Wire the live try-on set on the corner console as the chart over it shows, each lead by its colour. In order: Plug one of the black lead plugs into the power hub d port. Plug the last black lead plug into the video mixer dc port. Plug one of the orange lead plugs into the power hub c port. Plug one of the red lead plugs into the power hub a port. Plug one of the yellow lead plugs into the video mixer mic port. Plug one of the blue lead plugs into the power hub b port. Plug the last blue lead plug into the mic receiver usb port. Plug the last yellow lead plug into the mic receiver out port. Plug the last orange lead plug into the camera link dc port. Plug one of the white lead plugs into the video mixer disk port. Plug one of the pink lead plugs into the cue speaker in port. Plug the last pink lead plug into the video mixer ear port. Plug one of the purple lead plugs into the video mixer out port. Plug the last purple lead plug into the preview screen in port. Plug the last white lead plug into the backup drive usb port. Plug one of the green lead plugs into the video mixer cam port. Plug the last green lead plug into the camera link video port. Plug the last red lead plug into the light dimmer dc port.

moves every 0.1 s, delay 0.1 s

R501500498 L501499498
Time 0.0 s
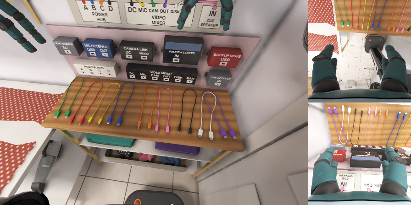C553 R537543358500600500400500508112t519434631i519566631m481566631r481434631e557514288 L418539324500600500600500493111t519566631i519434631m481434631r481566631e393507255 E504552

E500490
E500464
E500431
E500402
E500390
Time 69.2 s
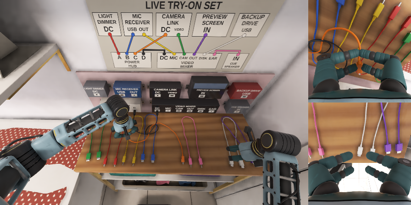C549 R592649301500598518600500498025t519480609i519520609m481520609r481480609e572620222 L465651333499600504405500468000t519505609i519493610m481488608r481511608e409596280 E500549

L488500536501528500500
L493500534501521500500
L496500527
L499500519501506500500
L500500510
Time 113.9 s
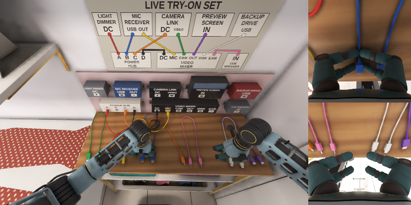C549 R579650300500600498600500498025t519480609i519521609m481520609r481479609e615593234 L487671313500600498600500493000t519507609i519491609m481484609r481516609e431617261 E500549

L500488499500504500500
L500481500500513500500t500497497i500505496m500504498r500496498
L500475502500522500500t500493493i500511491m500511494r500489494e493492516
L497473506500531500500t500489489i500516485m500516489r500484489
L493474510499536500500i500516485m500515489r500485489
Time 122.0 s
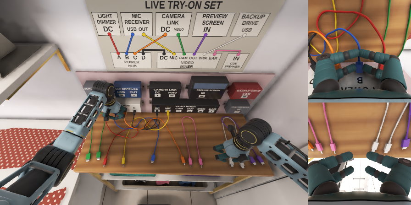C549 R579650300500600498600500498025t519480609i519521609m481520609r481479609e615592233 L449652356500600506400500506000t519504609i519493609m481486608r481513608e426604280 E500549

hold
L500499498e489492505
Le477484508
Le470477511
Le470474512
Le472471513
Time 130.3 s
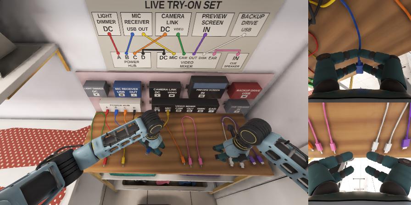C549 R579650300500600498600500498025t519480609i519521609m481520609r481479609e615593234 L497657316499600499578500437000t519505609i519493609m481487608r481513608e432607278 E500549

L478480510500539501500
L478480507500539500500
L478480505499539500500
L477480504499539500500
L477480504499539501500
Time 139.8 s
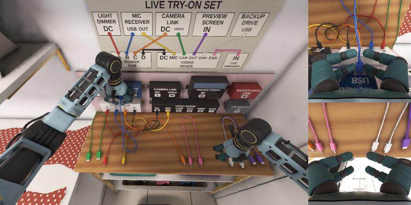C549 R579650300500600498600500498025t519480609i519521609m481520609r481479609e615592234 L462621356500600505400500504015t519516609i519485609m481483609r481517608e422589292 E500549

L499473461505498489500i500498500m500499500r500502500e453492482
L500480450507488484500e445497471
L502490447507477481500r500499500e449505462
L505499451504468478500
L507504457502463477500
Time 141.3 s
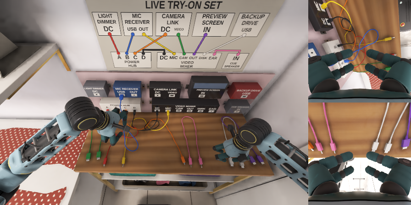C549 R579650300500600498600500498025t519480609i519521609m481520609r481479609e615593234 L466621320521592534474539412024t519520609i519479609m481480609r481520609e397601261 E500549

L501521490490463489500
L500523491490462491500
L500523492488463489500
L499524492486463485500
L499525493485464484500
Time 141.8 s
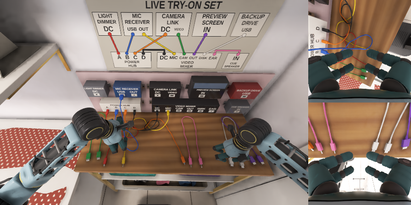C549 R579650300500600498600500498025t519480609i519521609m481520609r481479609e615593234 L467631316518593531530525408024t519520609i519479609m481480609r481520609e403608254 E500549

L498527493484464486500
L497529493482464489500
L497531492481464492500
L497533492481463495500
L497535492481463500500
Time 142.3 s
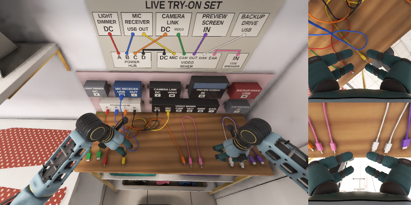C549 R579650300500600498600500498025t519480609i519521609m481520609r481479609e615593234 L467642314523595519575495434024t519520609i519479609m481480609r481520609e410615246 E500549

L497538491481463505500
L497540491482464510500
L498539492486468514500
L498534494490474516500
L498522496495484512500
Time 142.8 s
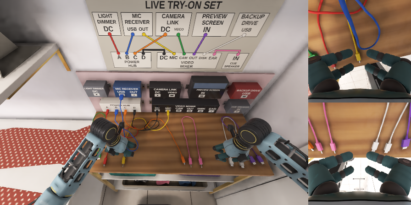C549 R579650300500600498600500498025t519480609i519521609m481520609r481479609e615593234 L465658310511599502598490483024t519520609i519479609m481480609r481520609e421619244 E500549

hold
hold
L499500499
hold
hold
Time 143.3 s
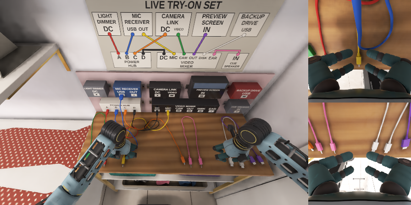C549 R579650300500600498600500498025t519480609i519521609m481520609r481479609e615593234 L464664309500600498600500497024t519520609i519479609m481480609r481520609e425620245 E500549

L499501499507499500500
L499502499513499500500
L498503498518499500500
L498503498520499500500
L498504498520499500500
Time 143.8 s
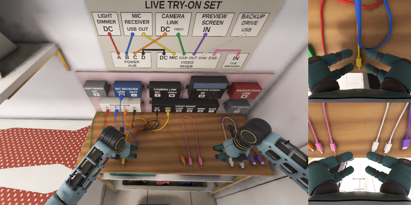C549 R579650300500600498600500498025t519480609i519521609m481520609r481479609e615593234 L464665310500599512600500498024t519520609i519479609m481480609r481520609e423620241 E500549

L498504499519499500500
L499506499514499500500e489495482
L499508499
L499509499
L499509499
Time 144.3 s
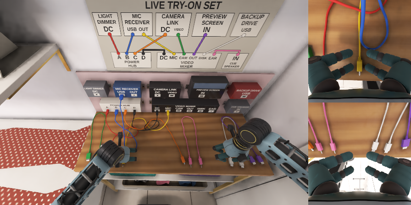C549 R579650300500600498600500498025t519480609i519521609m481520609r481479609e615593234 L464667310500595532600500500024t519520609i519479609m481480609r481520609e418619232 E500549

L499507499
hold
hold
hold
Lt500495500i500505500m500505500r500496500
hold
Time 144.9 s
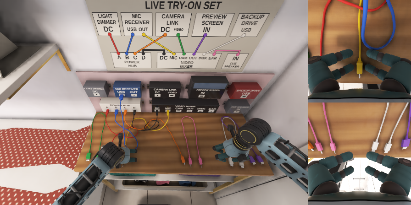C549 R579650300500600498600500498025t519480609i519521609m481520609r481479609e615593234 L464669310500595532600500500024t519520609i519480609m481480609r481519608e418619231 E500549

Lt500495500i500505500r500496500
Lt500495500i500505500m500504501r500496501
Li500505500m500504501r500496501
Lt500499500i500502499m500501500r500499500
Lt500496498i500506496m500506497r500494497
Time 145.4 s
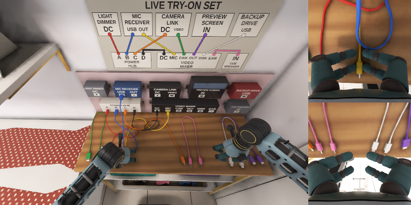C549 R579650300500600498600500498025t519480609i519521609m481520609r481479609e615593234 L464669310500595532600500500009t519512609i519487609m481486609r481514608e418619231 E500549

Lt500493495i500510493m500511493r500490493
Li500510493m500511493r500489493
L500499499t500496498i500506497m500510495r500490495
L500497499t500504504i500494505m500500502r500499502
L500495499
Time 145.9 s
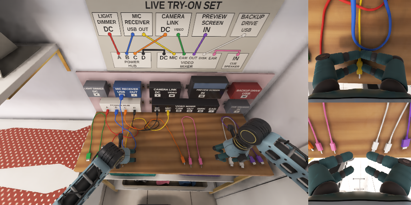C549 R579650300500600498600500498025t519480609i519521609m481520609r481479609e615593234 L464669310500595532600500500000t519507605i519495604m481488608r481512608e418619231 E500549

L499494499t500504503
L499492497m500502500r500498500
L499491494
L499493490m500503499
L499496488r500497498
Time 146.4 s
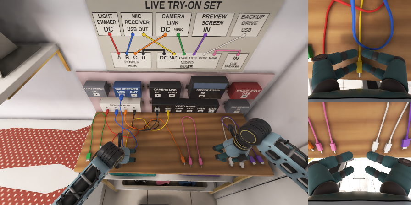C549 R579650300500600498600500498025t519480609i519521609m481520609r481479609e615593234 L464666309500595533600500500006t519512609i519489609m481487611r481513611e418618230 E500549

L499503489m500503498
L500507492
L500510495
L500509498m500504497r500496497
hold
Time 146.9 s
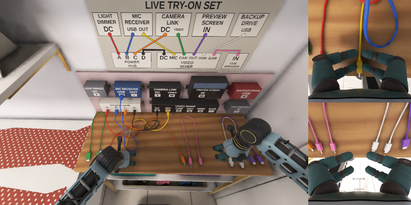C549 R579650300500600498600500498025t519480609i519521609m481520609r481479609e615593234 L464668306500595532600500500007t519512609i519489609m481487610r481513610e417618228 E500549

Lm500504497
hold
hold
L499502499495500500500t500504500i500495500m500499498r500501498
L499503498491500500500
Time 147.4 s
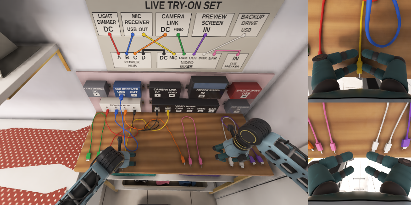C549 R579650300500600498600500498025t519480609i519521609m481520609r481479609e615593234 L464669306500595532600500500007t519512609i519488609m481488609r481512609e417618228 E500549

L499503498487500500500t500504500m500498498r500502498
L500503498486500500500
L500502499485500500500m500498500r500502500e508504522
L499502499485500499500r500502501
L499502499485499499500m500499502r500502502
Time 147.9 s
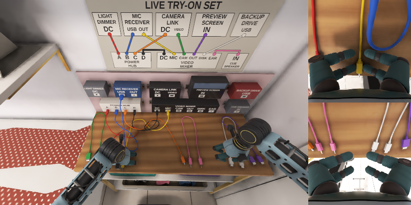C549 R579650300500600498600500498025t519480609i519521609m481520609r481479609e615593234 L464671305500599514600501500016t519516609i519484609m481485607r481515607e420620233 E500549

L499502499485500499500m500499502
L500501499489500500500
hold
hold
hold
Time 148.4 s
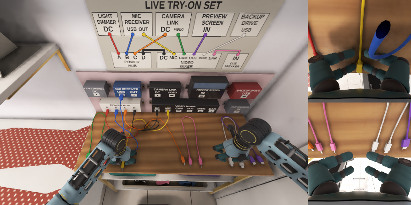C549 R579650300500600498600500498025t519480609i519521609m481520609r481479609e615593234 L464671305500600498600500500015t519516609i519484609m481484609r481516609e424620240 E500549

Li500500501
hold
L499501499t500496501i500505501m500505500r500495500
L499502499
Lt500495500i500505500m500505500r500495500
L499503499t500495500i500505500m500500499r500501500
Lt500495500i500505500
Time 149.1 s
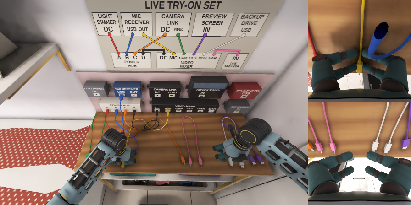C549 R579650300500600498600500498025t519480609i519521609m481520609r481479609e615593234 L464671305500600498600500500006t519511609i519489609m481487609r481513609e424620241 E500549

Lt500495501r500501500
L499501499t500496501i500504501
Lt500496500i500504500
L498501499t500499500i500505500
L498501499t500496497i500506496m500506497r500494496
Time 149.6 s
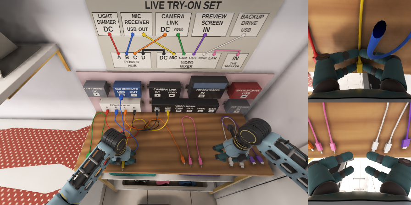C549 R579650300500600498600500498025t519480609i519521609m481520609r481479609e615593234 L464671305500600498600500500000t519506610i519492610m481486609r481514609e424620241 E500549

L499500498t500493494i500511491m500511493r500488492
L499498498t500489491i500515487m500515489r500484488
L501496497
L503496493
L511496490m500514489
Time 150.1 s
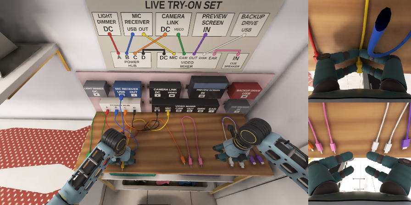C549 R579650300500600498600500498025t519480609i519521609m481520609r481479609e615593234 L464670304500600498600500500000t519505609i519494609m481488608r481511608e424620240 E500549

L523497489
L537496493500504500500
L547496498500512500500
L550493504500522500500
L548490508500530500500
